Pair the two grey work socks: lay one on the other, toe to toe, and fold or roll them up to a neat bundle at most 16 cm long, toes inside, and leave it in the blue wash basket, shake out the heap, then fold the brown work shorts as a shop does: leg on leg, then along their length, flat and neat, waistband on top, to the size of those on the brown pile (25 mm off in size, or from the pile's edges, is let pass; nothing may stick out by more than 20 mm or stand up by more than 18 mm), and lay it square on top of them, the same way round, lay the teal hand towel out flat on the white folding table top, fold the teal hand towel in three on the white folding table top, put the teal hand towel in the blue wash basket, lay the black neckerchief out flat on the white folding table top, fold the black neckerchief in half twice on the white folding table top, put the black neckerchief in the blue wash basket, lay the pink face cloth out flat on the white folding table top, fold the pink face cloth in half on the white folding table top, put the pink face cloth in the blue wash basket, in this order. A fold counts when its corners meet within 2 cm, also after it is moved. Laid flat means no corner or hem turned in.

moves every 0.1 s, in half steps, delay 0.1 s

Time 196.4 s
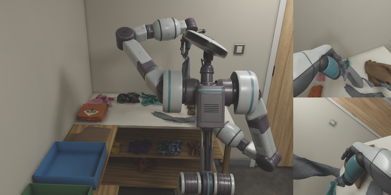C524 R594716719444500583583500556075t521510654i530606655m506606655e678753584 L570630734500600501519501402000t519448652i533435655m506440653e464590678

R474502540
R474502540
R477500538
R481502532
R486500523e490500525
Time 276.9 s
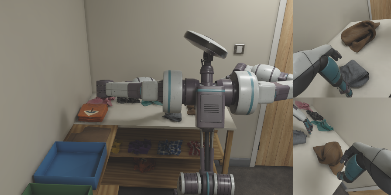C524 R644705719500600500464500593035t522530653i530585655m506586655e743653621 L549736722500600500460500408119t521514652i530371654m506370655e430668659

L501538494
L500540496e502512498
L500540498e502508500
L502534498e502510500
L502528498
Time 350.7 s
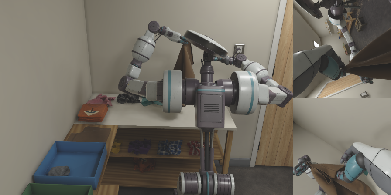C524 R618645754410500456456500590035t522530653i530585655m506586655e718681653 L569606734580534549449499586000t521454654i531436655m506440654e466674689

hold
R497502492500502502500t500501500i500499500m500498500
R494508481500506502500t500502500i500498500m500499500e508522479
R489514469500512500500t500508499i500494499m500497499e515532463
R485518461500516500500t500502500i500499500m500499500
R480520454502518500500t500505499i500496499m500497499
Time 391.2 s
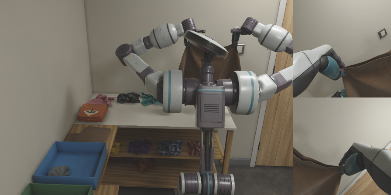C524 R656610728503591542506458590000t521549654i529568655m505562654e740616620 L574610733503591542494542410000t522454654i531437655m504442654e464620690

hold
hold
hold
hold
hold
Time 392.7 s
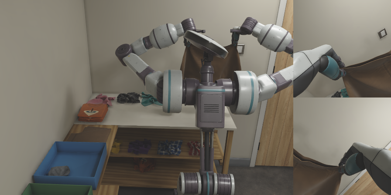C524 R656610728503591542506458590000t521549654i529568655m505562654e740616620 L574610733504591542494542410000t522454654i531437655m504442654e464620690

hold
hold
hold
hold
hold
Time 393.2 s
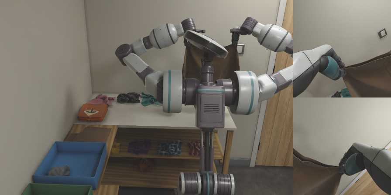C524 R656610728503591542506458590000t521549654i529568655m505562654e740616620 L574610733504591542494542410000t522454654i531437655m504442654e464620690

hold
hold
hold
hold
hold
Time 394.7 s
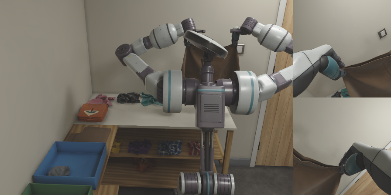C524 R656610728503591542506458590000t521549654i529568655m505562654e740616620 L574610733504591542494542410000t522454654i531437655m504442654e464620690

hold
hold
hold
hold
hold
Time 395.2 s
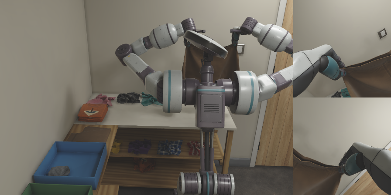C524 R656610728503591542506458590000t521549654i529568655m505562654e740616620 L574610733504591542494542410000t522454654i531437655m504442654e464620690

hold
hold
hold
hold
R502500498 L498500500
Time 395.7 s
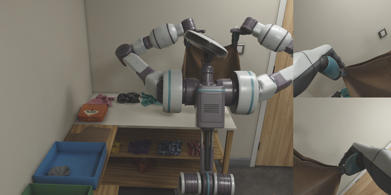C524 R656610728503591542506458590000t521549654i529568655m505562654e740616620 L574610733504591542494542410000t522454654i531437655m504442654e464620690

R504500498502500500500 L498500500502500500500
R506500499504500500500 L496500500504500500500
R508498497504500498500 L494498499504498500500
R508500497504500498500 L492498499504498500500
R508500497506500499500 L492498499506500501500
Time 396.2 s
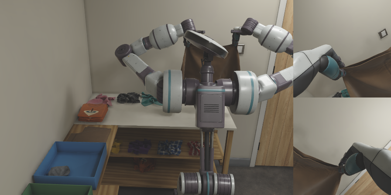C524 R657610728503590544506456590000t521549654i529568655m505562654e741617618 L573610734503590544494544411000t522454654i531437655m504442654e463620689

R506500499 L492500499
R506500499502500500500
R504500500502500500500 L498498500502500500500
R504500500
hold
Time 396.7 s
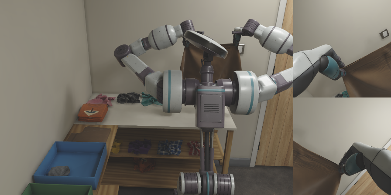C524 R658610727503588547506453588000t521549654i529568655m505562654e742619616 L572610734503588547494547412000t522454654i531437655m504442654e462621688

hold
hold
hold
hold
hold
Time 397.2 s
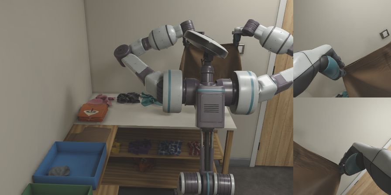C524 R658610727503588547506453588000t521549654i529568655m505562654e742619616 L572610734503588547494547412000t522454654i531437655m504442654e462621688

hold
hold
hold
hold
hold
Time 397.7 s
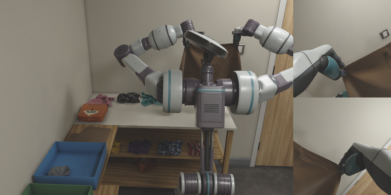C524 R658610727503588547506453588000t521549654i529568655m505562654e742619616 L572610734503588547494547412000t522454654i531437655m504442654e462621688

hold
hold
hold
hold
hold
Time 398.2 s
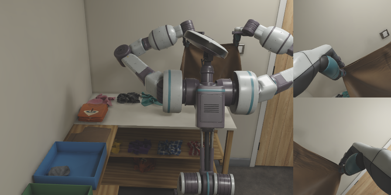C524 R658610727503588547506453588000t521549654i529568655m505562654e742619616 L572610734503588547494547412000t522454654i531437655m504442654e462621688

hold
hold
hold
hold
hold
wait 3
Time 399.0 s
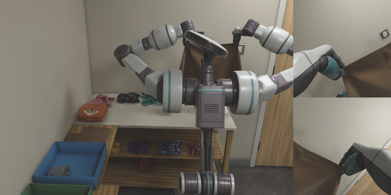C524 R658610727503588547506453588000t521549654i529568655m505562654e742619616 L572610734503588547494547412000t522454654i531437655m504442654e462621688

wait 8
R501446534 L503446532
R500402564e467450559 L507402561e532456507
R499416556e470454548 L503416553
R499484516e493488509 L499484514
R498582450e526540456 L497580447
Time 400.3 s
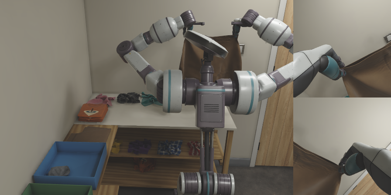C524 R658598737503589546506454589000t521549654i529568655m505562654e737612624 L572598742503589546494546411000t522454654i531437655m504442654e466615690

R497644399e548572414 L495642399502498498500e459560492
R498622413 L496622413
R499532470 L499530470500500500500
R501422552 L501422552
R503354605e454426586 L505358607e541434510
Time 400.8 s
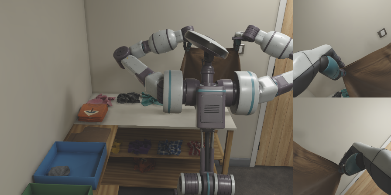C524 R658612725503588548506452588000t521549654i529568655m505562654e742620615 L572612731503588548494548412000t522454654i531437655m504442654e462622689

R502376587e460434567 L502380589
R502464524 L500462526
R501578444 L499574442
R499644394e548574414 L495638393e457564490
R498622413 L496618413e467552491
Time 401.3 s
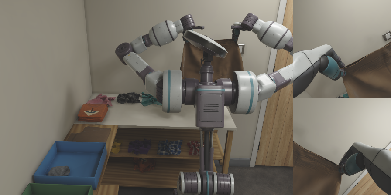C524 R658612727503588547506453588000t521549654i529568655m505562654e742619616 L572612732503588547494547412000t522454654i531437655m504442654e462622689

R497536472 L498534476e492512497
R501424554 L501424556
R505354605e454426586 L505356607e541434508
R503380585e460436569 L503378585e534440503
R500464522 L500460526
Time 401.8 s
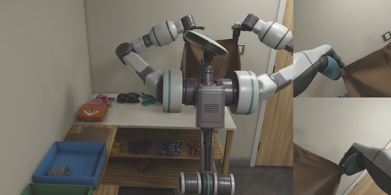C524 R658597737503589546506454589000t521549654i529568655m505563654e737612624 L572598742503589546495546411000t522454654i531437655m504442654e466614689

R499578442 L497572444
R497644393e548574414 L495640395e457566490
R497622415e537558427 L498620413
R499544468 L499542468
R500476520 L498476522
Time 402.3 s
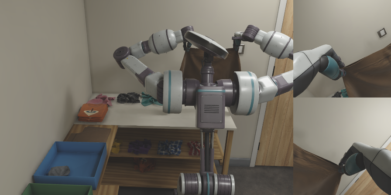C524 R658617722503588548506452587000t521549654i529568655m505563654e744622612 L572617727503588548494548412000t522454654i531437655m504442654e460624688

R500450544 L500450546
R501456534 L499456534
L501478510
hold
hold
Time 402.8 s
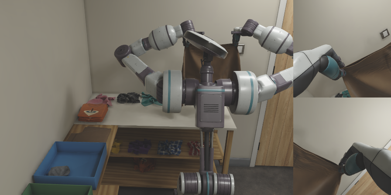C524 R658610728503588547506453588000t521549654i529568655m505563654e742619617 L572610733503589546494546412000t522454654i531437655m504442654e462621689

hold
hold
hold
hold
hold
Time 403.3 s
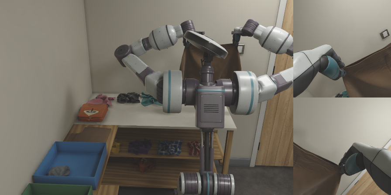C524 R658610728503588547506453588000t521549654i529568655m505563654e742619617 L572610734503588547494547412000t522454654i531437655m504442654e462621689

hold
hold
hold
hold
hold
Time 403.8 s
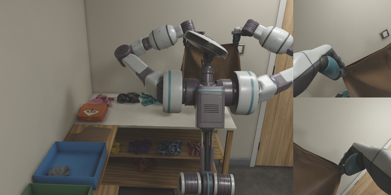C524 R658610728503588547506453588000t521549654i529568655m505563654e742619617 L572610733503588547494547412000t522454654i531437655m504442654e462621689

hold
hold
hold
hold
hold
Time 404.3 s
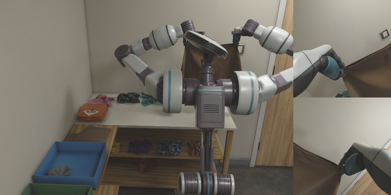C524 R658610728503588547506453588000t521549654i529568655m505563654e742619617 L572610733503588547494547412000t522454654i531437655m504442654e462621689

hold
hold
hold
hold
hold
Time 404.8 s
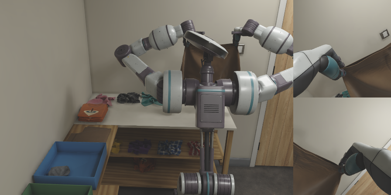C524 R658610728503588547506453588000t521549654i529568655m505563654e742619617 L572610733503588547494547412000t522454654i531437655m504442654e462621689

hold
hold
hold
hold
hold
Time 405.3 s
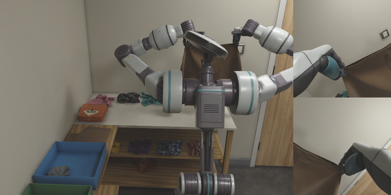C524 R658610728503588547506453588000t521549654i529568655m505563654e742619617 L572610733503588547494547412000t522454654i531437655m504442654e462621689

hold
hold
hold
hold
hold
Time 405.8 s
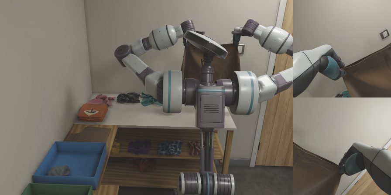C524 R658610728503588547506453588000t521549654i529568655m505563654e742619617 L572610733503588547494547412000t522454654i531437655m504442654e462621689

hold
hold
hold
hold
hold
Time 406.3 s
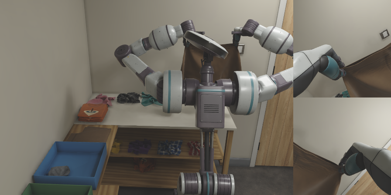C524 R658610728503588547506453588000t521549654i529568655m505563654e742619617 L572610733503588547494547412000t522454654i531437655m504442654e462621689

hold
hold
hold
hold
hold
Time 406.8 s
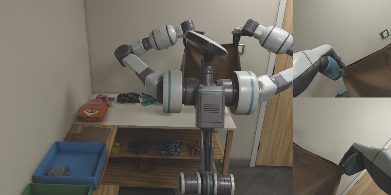C524 R658610728503588547506453588000t521549654i529568655m505563654e742619617 L572610733503588547494547412000t522454654i531437655m504442654e462621689

hold
hold
hold
hold
hold
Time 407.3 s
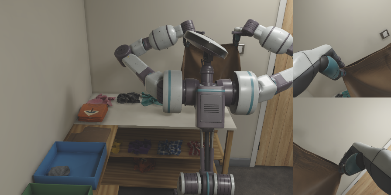C524 R658610728503588547506453588000t521549654i529568655m505563654e742619617 L572610733503588547494547412000t522454654i531437655m504442654e462621689

hold
hold
hold
hold
hold
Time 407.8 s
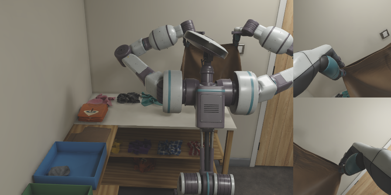C524 R658610728503588547506453588000t521549654i529568655m505563654e742619617 L572610733503588547494547412000t522454654i531437655m504442654e462621689

hold
hold
hold
hold
hold
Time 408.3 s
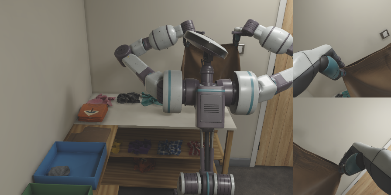C524 R658610728503588547506453588000t521549654i529568655m505563654e742619617 L572610733503588547494547412000t522454654i531437655m504442654e462621689

hold
hold
hold
hold
hold
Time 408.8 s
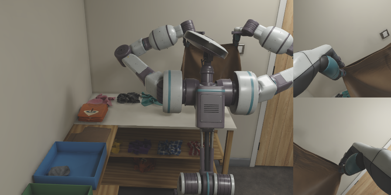C524 R658610728503588547506453588000t521549654i529568655m505563654e742619617 L572610733503588547494547412000t522454654i531437655m504442654e462621689

hold
hold
hold
hold
hold
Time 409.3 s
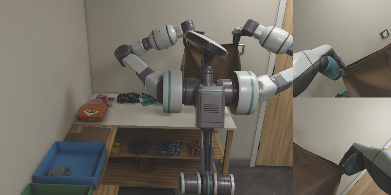C524 R658610728503588547506453588000t521549654i529568655m505563654e742619617 L572610733503588547494547412000t522454654i531437655m504442654e462621689

hold
hold
hold
hold
hold
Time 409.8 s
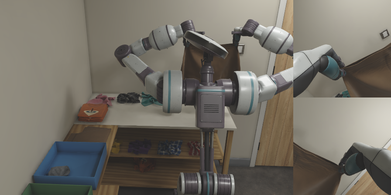C524 R658610728503588547506453588000t521549654i529568655m505563654e742619617 L572610733503588547494547412000t522454654i531437655m504442654e462621689

hold
hold
hold
hold
hold
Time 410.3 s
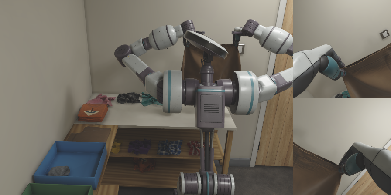C524 R658610728503588547506453588000t521549654i529568655m505563654e742619617 L572610733503588547494547412000t522454654i531437655m504442654e462621689

hold
hold
hold
hold
hold
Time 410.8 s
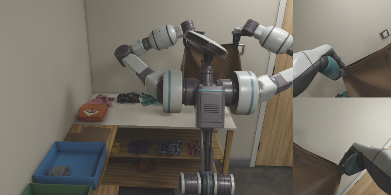C524 R658610728503588547506453588000t521549654i529568655m505563654e742619617 L572610733503588547494547412000t522454654i531437655m504442654e462621689

hold
hold
hold
hold
hold
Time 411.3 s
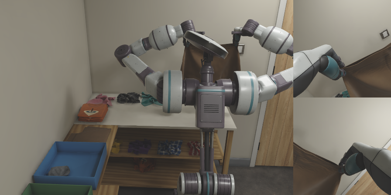C524 R658610728503588547506453588000t521549654i529568655m505563654e742619617 L572610733503588547494547412000t522454654i531437655m504442654e462621689

hold
hold
hold
hold
hold
